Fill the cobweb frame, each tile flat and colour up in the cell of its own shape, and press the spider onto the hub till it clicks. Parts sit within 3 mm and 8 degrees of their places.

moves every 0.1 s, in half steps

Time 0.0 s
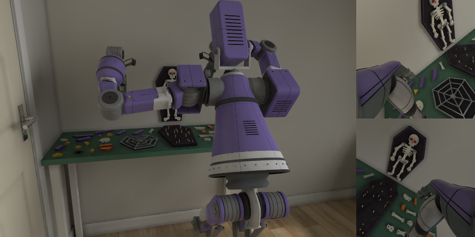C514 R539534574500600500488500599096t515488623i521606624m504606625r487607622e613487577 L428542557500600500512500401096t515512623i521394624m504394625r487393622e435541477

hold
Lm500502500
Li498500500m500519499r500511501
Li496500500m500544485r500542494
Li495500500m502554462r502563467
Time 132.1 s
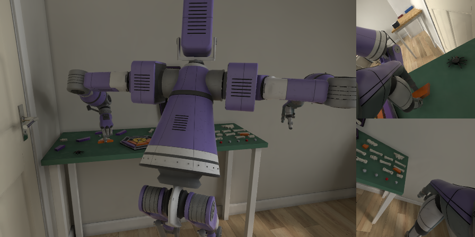C514 R633574535500600500512500599072t515488623i515606624m506544574r490540566e626521436 L402603555500600500462500592007t515469624i515438626m507456565r490459557e391523515

L504488502498494499500
L508480506498484499500
L518480515500464500500t501486496m500499499r499499499e498510490
L526486520502442501500
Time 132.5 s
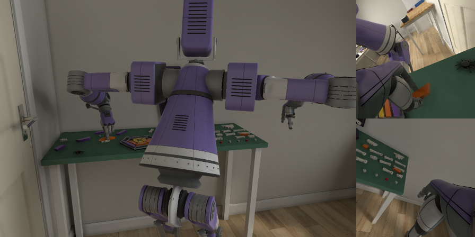C514 R633574535500600500512500599072t515488623i515606624m506544574r490540566e626521436 L405600557500600500445500583007t515469624i515438626m507455563r490457556e391524514

L533494524500428500500
L536498527500424500500
L537500530501420498500
L538500528501418498500
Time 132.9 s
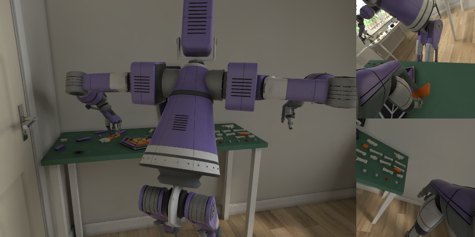C514 R633574535500600500512500599072t515488623i515606624m506544574r490540566e626521436 L413599563500600500408500540007t515469624i515438626m507455562r489457556e390524511

L538500528500418500500e500506456
L538500528500420500500e501508454
L538500528503418499500
L538500528503418499500
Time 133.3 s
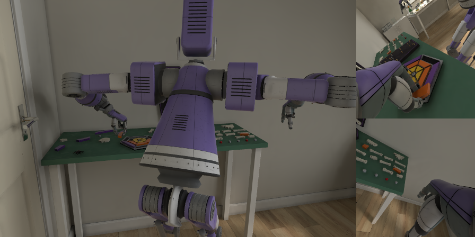C514 R633574535500600500512500599072t515488623i515606624m506544574r490540566e626521436 L420599569500600500402500482007t515469624i515438626m507455562r489457556e391525502

L538502528500418500500
L538500528500420500500
L533500524502430501500
L530500522502436501500e502470496
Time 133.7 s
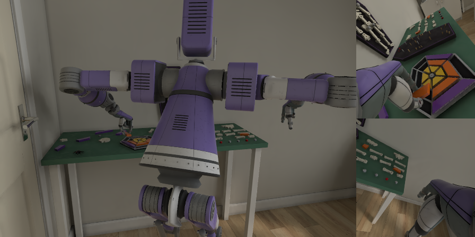C514 R633574535500600500512500599072t515488623i515606624m506544574r490540566e626521436 L428600575500600499426499433007t515469624i515438626m507455562r489457556e391520497

L528500521502440501500e500466509
L529498519503446499500e500484509
L528498517503452499500e499512502
L526500516501450498500e498538495
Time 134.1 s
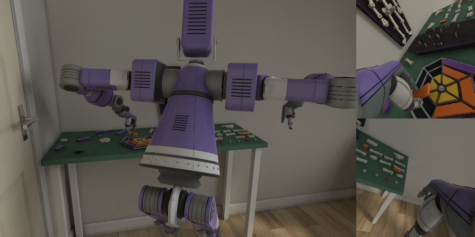C514 R633574535500600500512500599072t515488623i515606624m506544574r490540566e626521436 L433600579500600500456500410007t515469624i515438626m507455562r489457556e391518498

L526502520500442500500e497560501
L531504525500432500500
L532506527502432501500
L526512525502438501500e498522576
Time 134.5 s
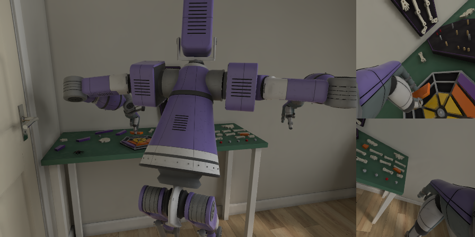C514 R633574535500600500512500599072t515488623i515606624m506544574r490540566e626521436 L440601584500600500502500400007t515469624i515438626m507455562r489457556e391530503

L518512519502454501500e499500574
L509510509503476499500e503492547
L504508502
L500504500500498500500
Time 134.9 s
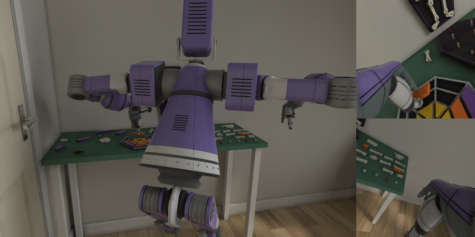C514 R633574535500600500512500599072t515488623i515606624m506544574r490540566e626521436 L441603585500600501517501402007t515469624i515438626m507455562r489457556e391529514

L500500500
L500500500
hold
L498508499
L499516497498498499500
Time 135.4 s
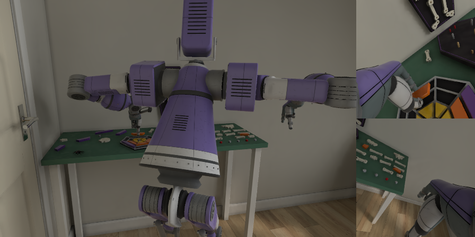C514 R633574535500600500512500599072t515488623i515606624m506544574r490540566e626521436 L441604585500600501518501402007t515469624i515438626m507455562r489457556e391529515

L499520497e499492513
L501520498501500498500t501487497i502513496e501486518
L500514500t501494499i501506499e501492512
Lt500501500i500499500
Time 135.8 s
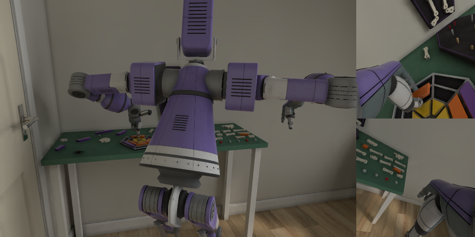C514 R633574535500600500512500599072t515488623i515606624m506544574r490540566e626521436 L441607585501600501518501402007t515468624i515437626m507455562r489457556e391527517

hold
L501500498t500503500i500500499
Li500500499
Lt500503500
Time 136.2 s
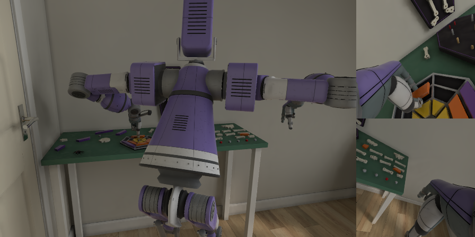C514 R633574535500600500512500599072t515488623i515606624m506544574r490540566e626521436 L441607585501600501518501402009t515469624i515435626m507455562r489457556e391527517

L500496500494500499500t500504500
L499490502484500497500i500501500e500490511
L502490496486500498500t500504501e500490509
L503496488t500501500m500500502r500501502e498492499
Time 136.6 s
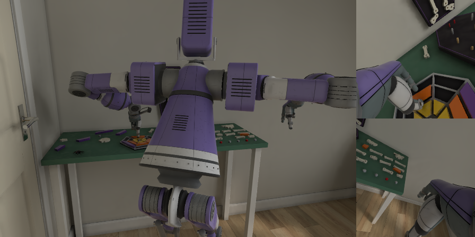C514 R633574535500600500512500599072t515488623i515606624m506544574r490540566e626521436 L441606585502600493518493402012t515472624i515435625m507455562r489457556e391526519

L502500486498500499500t500499500r500501505
L501498487m500501507r501502506
L500494491m500500505r501501505
L497488497m500502505r500501504
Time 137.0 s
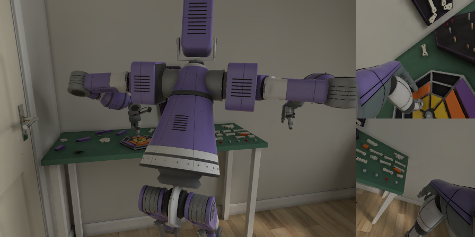C514 R633574535500600500512500599072t515488623i515606624m506544574r490540566e626521436 L442605582503600492518492402011t515471624i515435625m507456568r490459562e391525517

L488480497m500501504r500501504
L476476496m500501504
L477480496
Lm499500502
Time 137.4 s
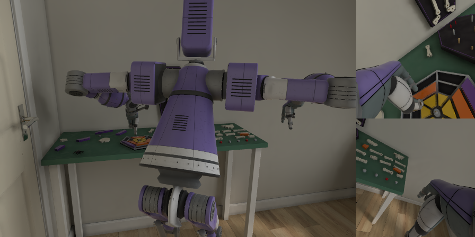C514 R633574535500600500512500599072t515488623i515606624m506544574r490540566e626521436 L438601581503600492518492402010t515471624i515435625m507457573r490460566e390524511

Lm499499502
hold
Lt500502501i500498500
L492498503
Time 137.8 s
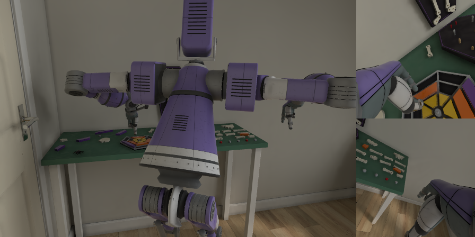C514 R633574535500600500512500599072t515488623i515606624m506544574r490540566e626521436 L438601581503600492518492402011t515471624i515435625m506457574r490460566e390524510

L482494510500496500500t500502500
L456492524503490497500
L425494541504484495500e501504478
L401498554505478494500e499504482
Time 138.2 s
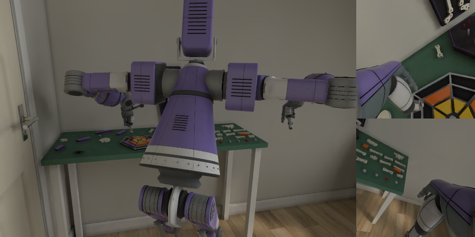C514 R633574535500600500512500599072t515488623i515606624m506544574r490540566e626521436 L429600586505600494525493403014t515474624i515433625m506456575r490460566e390524507

L387500561508474493500e501504494
L381500565508474493500e500504504
L381500565507474494500
L383500565509474495500
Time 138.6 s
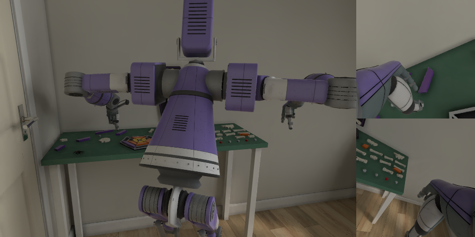C514 R633574535500600500512500599072t515488623i515606624m506544574r490540566e626521436 L404600600511599500542496409014t515474624i515433625m506456575r490460566e390525509

L383502564511474496500
L392508559508476497500
L409512551508478497500
L436512535505484498500
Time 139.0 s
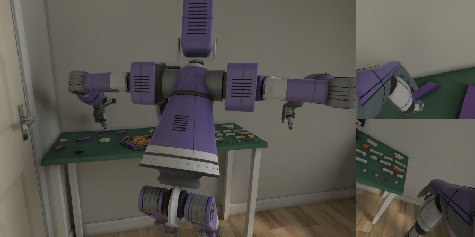C514 R633574535500600500512500599072t515488623i515606624m506544574r490540566e626521436 L382601612514599508557499418014t515474624i515433625m506456575r490460566e391524518

L468510518
L489508506501498503500
hold
hold
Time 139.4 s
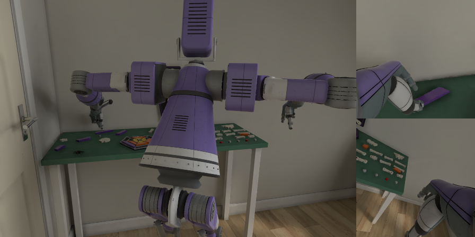C514 R633574535500600500512500599072t515488623i515606624m506544574r490540566e626521436 L377602615514599510560500420014t515474624i515433625m506456575r490460566e392525521

hold
L509508504
L517516510
L519524511501500498500
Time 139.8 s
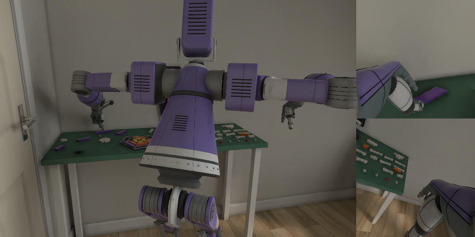C514 R633574535500600500512500599072t515488623i515606624m506544574r490540566e626521436 L379604616513599510560500420014t515474624i515433625m506456575r490460566e392525523

L512528508
L505526502
L502522501t500497500i500503500
L500514500t500495500i500505500
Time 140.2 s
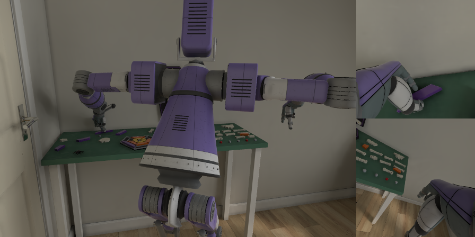C514 R633574535500600500512500599072t515488623i515606624m506544574r490540566e626521436 L381609617514598510560500420013t515473624i515434625m506456575r490460566e393525526

Li500505500
L500502500t500496500i500505500
Lt500498499i500504499
Lt501492498i501508497m500500497r500499498
